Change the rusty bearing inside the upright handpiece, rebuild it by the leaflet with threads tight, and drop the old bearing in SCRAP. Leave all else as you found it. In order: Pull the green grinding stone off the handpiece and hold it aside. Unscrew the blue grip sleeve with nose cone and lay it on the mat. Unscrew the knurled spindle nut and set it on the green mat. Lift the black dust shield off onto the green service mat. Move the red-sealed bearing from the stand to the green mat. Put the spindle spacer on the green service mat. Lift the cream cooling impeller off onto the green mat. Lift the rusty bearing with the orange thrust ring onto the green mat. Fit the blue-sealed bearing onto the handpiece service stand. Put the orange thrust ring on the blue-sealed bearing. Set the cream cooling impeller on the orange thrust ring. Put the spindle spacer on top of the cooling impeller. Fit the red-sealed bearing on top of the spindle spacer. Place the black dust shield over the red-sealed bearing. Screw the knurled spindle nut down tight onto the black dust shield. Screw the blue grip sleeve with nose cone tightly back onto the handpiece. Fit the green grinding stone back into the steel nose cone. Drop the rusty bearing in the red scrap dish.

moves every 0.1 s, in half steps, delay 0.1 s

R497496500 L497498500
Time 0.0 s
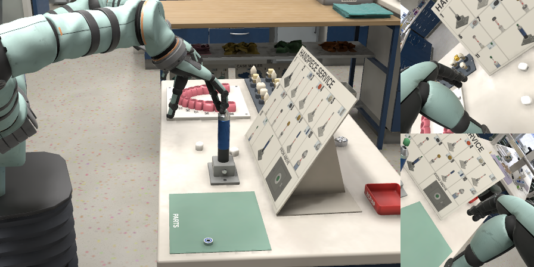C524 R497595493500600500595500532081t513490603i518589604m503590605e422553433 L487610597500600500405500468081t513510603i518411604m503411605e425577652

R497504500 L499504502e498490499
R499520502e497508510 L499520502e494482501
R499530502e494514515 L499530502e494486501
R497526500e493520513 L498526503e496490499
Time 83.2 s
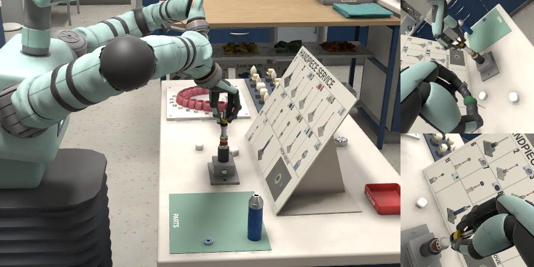C524 R513623551500600499576501565011t513529604i520552605m505552605e467567469 L500615604500600500460500592004t515473590i516452592m505462554e453593683

R500486500504472501500
R500476500503502500500
R500468500501522498500
R500466500503532500500
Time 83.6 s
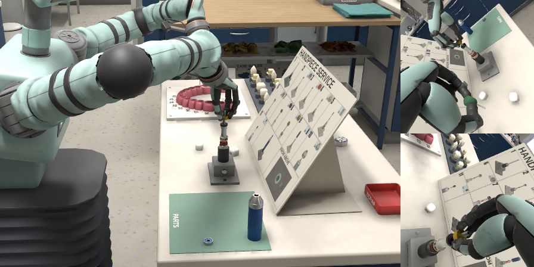C524 R513620551500600499572500569011t513529604i520552605m505552605e467566468 L500615604500600500460500592004t515473590i516452592m505462554e453593682

R500468500502534501500
R500472500502532501500
R500482500501520498500
Rt500508497i499496498m500496498
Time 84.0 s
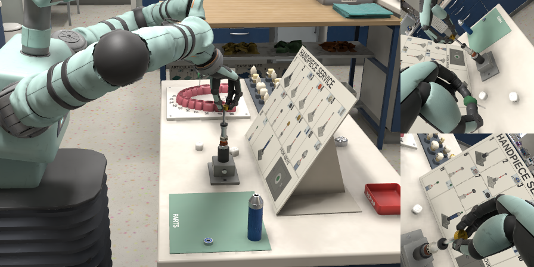C524 R514615552500600500585500552011t512529604i520552605m505553605e465562470 L500615604500600500460500592004t515473590i516452592m505462554e453593682

R496496499500502500500
hold
Ri499496499
R497496498
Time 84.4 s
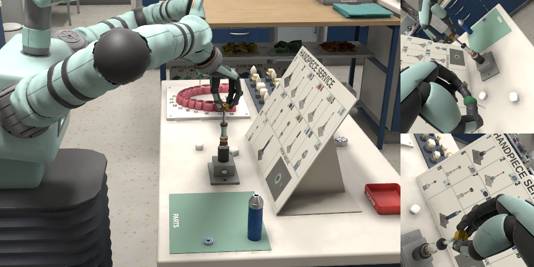C524 R513614551500600500586500552011t511528604i520552605m505553605e465562470 L500615604500600500460500592004t515473590i516452592m505462554e453593683

R496492485t501507498i499497499m500496499
R492488470t501506498
R487496446500502500500t501506499i500497499m500497499
R484512427500506500500t501505499
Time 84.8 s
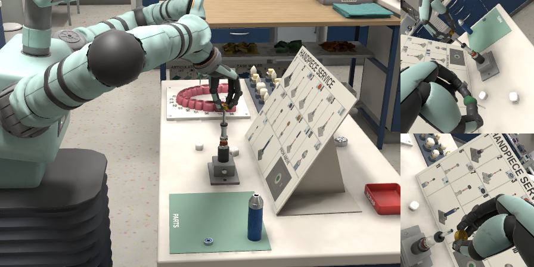C524 R512614545501600500586500551012t512528604i520552605m505553605e461563465 L500615604500600500460500592004t515473590i516452592m505462554e453593683

R483534421500516500500
R483552424500524500500t501507498
R484560430498528499500t500506498
R484562432498528499500
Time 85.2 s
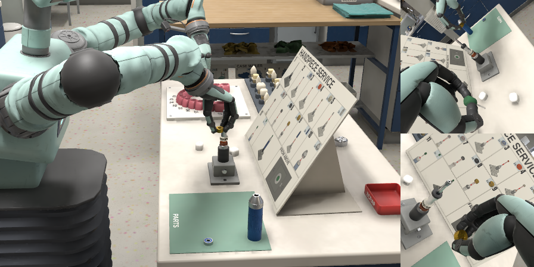C524 R509624528501600500593499537012t512528604i520552605m505553605e454568453 L500615603500600500460500592004t515473590i516452592m505462554e453593683

R484562432498528499500i499498500
R484564432498530499500t500505499
R483562434500530497500
R485562438500526497500
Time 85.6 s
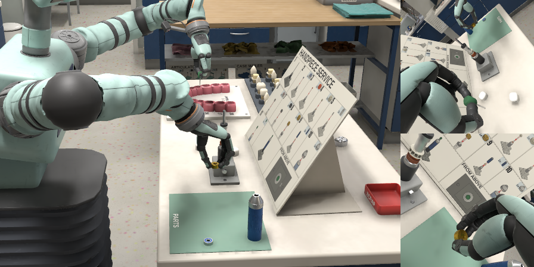C524 R506639513503600500599497515012t512528604i520552605m505553605e447574446 L500615604500600500460500592004t515473590i516452592m505462554e453593683

R490562456498518499500e497518493
R493558475497510500500
R497552490t501506498i500497499
R498544499
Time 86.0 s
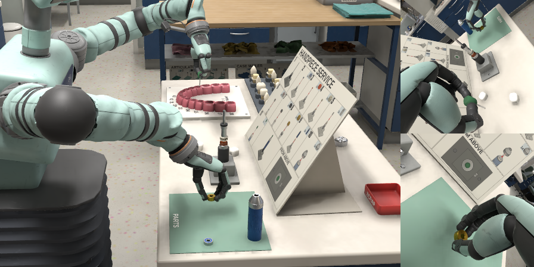C524 R505653506503600498600497506012t512528605i520552605m505553605e448579445 L500615603500600500460500592004t515473590i516452592m505462554e453593682

R497530500t501505499
R497516500t500504499i499498499m500498499
R497506500t500501500i500499500m500499500
Rt499500500i500501500m500501500
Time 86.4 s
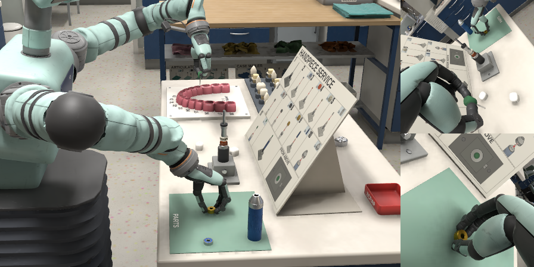C524 R505658506503600498600497506012t512528605i520552605m505553605e450581445 L500615603500600500460500592004t515473590i516452592m505462554e453593682

Rt500499500i500502500m500502500
Rt500498500i500502500m500502500
Rt500496500i500503500m500502500
Rt500493500i500505500m500504500
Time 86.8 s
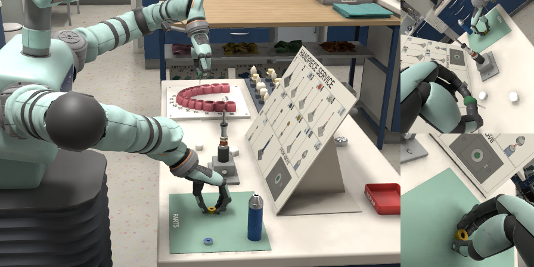C524 R505658506503600498600497506015t512527604i521555605m505555605e450581445 L500615604500600500460500592004t515473590i516452592m505462554e453593682

Rt500492500i500504500m500504500
Rt500492500i500502500m500502500
Rt501493500
hold
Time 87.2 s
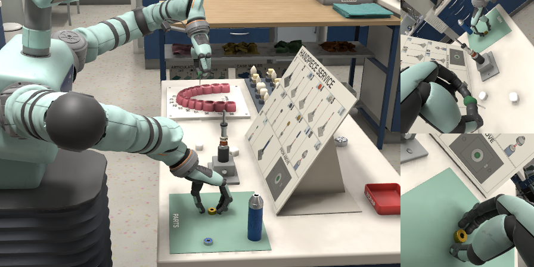C524 R505658506503600498600497506026t512520604i521558605m506559605e450581445 L500615603500600500460500592004t515473590i516452592m505462554e453593682

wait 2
Rt500499501
hold
R497494500t500500501
R497478500
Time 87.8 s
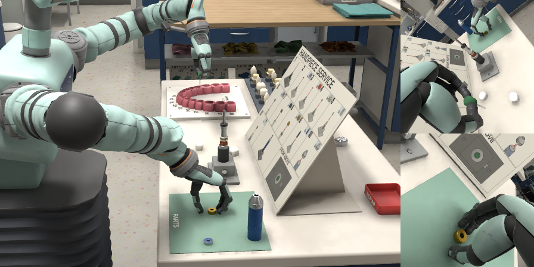C524 R504657506503600498600498506028t513518605i520558605m505558605e450581445 L500615604500600500460500592004t515473590i516452592m505462554e453593682

R499458504t500502500
R505444523
R511440540t500502500
R513448541
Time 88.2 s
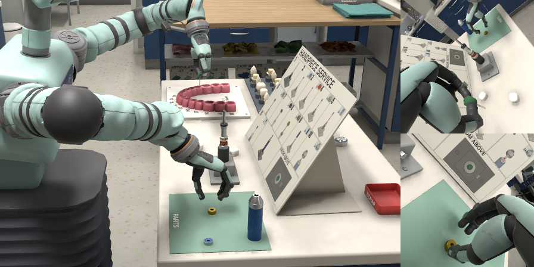C524 R506647511503600498600497506026t513519605i520558605m505558605e450577447 L500615603500600500460500592004t515473590i516452592m505462554e453593682

R510460534
R503476520
R498490506
hold
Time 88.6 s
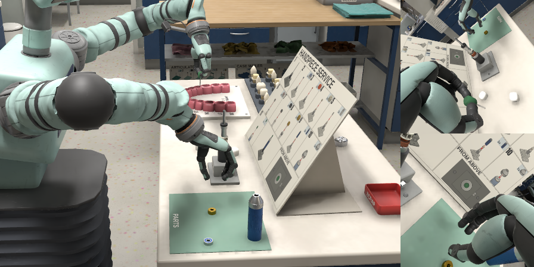C524 R507642516503600498600497506025t513520605i520558605m505558605e453574450 L500615604500600500460500592004t515473590i516452592m505462554e453593682

hold
hold
Rt500497500i499504501m500496498
Rt499488501i497515502m499486489
Rt500477500i497525500m499478472
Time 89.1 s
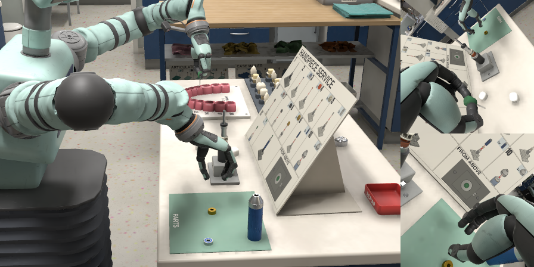C524 R507642516503600498600497506027t513519605i520560606m505556604e453574450 L500615604500600500460500592004t515473590i516452592m505462554e453593682

Rt500473499i495526498m499484467
Rt501479498i495518497m500492472
Rt500488498m501499482
Ri497502499
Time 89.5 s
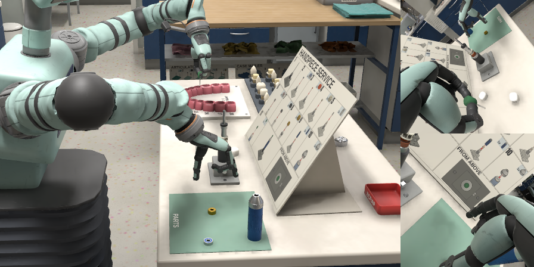C524 R507642516503600498600497506058t513492604i515588604m504537569e453574450 L500615603500600500460500592004t515473590i516452592m505462554e453593682

hold
R499496502t500502501i499497501
R503488512504500501500t500508501i500492500
R507480525509500501500t500511497i500488494
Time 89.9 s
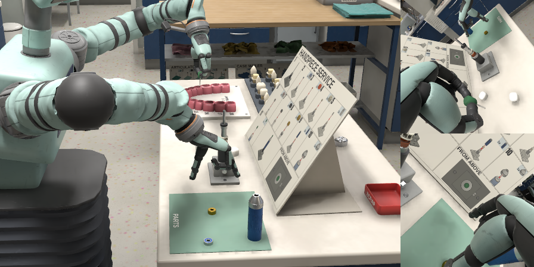C524 R508642516503600499600498506059t513490604i513587605m505537563e454574450 L500615603500600500460500592004t515473590i516452592m505462554e453593682

R508474530510500500500t500512494i500488490
R510472531510500500500i500490487
R508474533510500500500t501504495i501491491
R508474533512500501500t497497492i501490495e514490518
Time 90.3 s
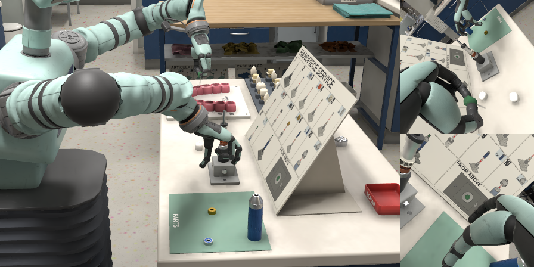C524 R510637523502600506600498506031t517509604i513570594m505537563e456573453 L500615604500600500460500592004t515473590i516452592m505462554e453593682

R510474531512500501500i501492499
R510474531510500500500t498499488i500495500
R507476532510500500500t499506492
R506478533512500501500t500510495i500499500
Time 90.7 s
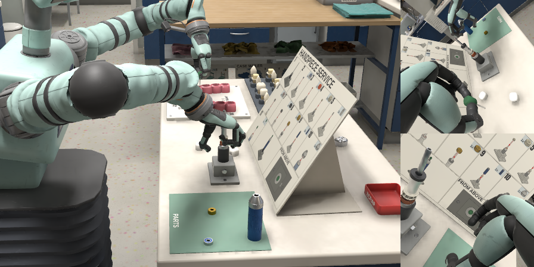C524 R512632530501599514600498506030t513507595i514561592m505537563e459571456 L500615604500600500460500592004t515473590i516452592m505462554e453593682

R506480536510500500500
R503484537507500500500t500498501i501497499m500500499
R502486538504500501500t500499499i500499500
R500490542t501503499i500501500
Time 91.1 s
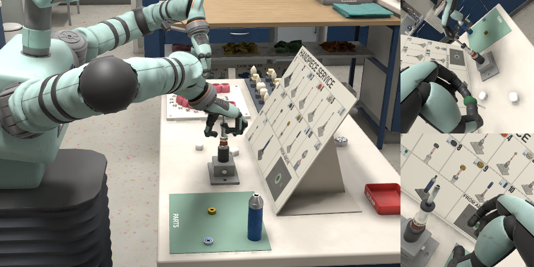C524 R514628539500598520600498506022t513514592i514560591m505537562e463570461 L500615604500600500460500592004t515473590i516452592m505462554e453593682

R498494540i500501500
R496496539t500501499i500499500
R495498538t500503499i501495499m500500499
R494498535t500501500i500501500m500500501
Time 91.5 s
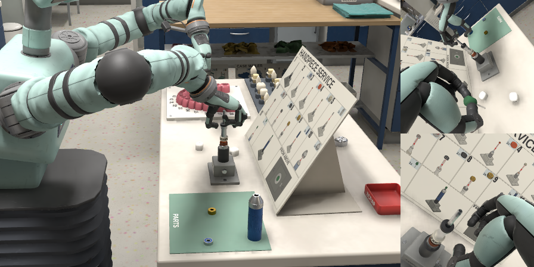C524 R514627548500598520600499506019t514516590i514560591m505537562e468569468 L500615604500600500460500592004t515473590i516452592m505462554e453593683

R496498522m500500501
hold
hold
R497496498
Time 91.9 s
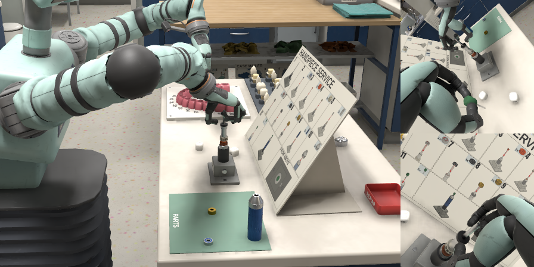C524 R514628552500598520600498506018t514518590i514561591m505537563e470569471 L500615604500600500460500592004t515473590i516452592m505462554e453593683

hold
hold
R498504499
R497510500t500503500i500498500
